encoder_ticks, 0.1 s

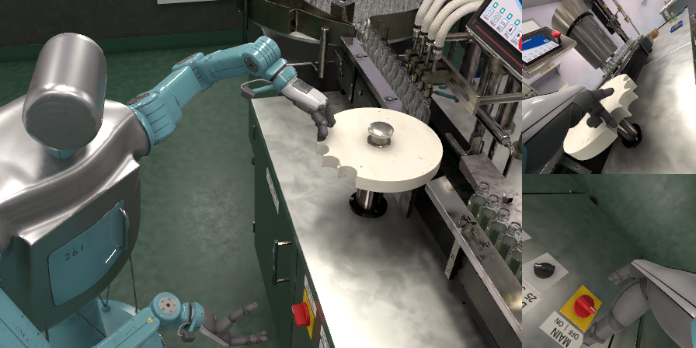R joints 50 2 -94 83 -31 -46 -105, 468 184 597, 69 70 17, 15 10 -98, 96, tips 15 -12 123, 21 105 125, 4 106 125. L joints -43 62 94 133 82 -66 19, 438 471 943, 34 2 -94, -94 -6 -34, 0, tips 52 -87 90, 17 -49 125, 6 -44 74. Torso joints 106. Camera 915 -480 1690, -43 65 -63, 83 56 1
2615,2068,975,2993,1692,1522,848,96,15,-12,123,21,105,125,4,106,125,1562,2753,3121,3557,2984,1301,2269,0,52,-87,90,17,-49,125,6,-44,74,106

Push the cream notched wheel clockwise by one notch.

2615,2065,974,2989,1693,1522,847,96,15,-12,123,21,105,124,4,106,125,1571,2737,3115,3504,3036,1309,2173,0,31,-46,80,13,-44,122,6,-43,75,106
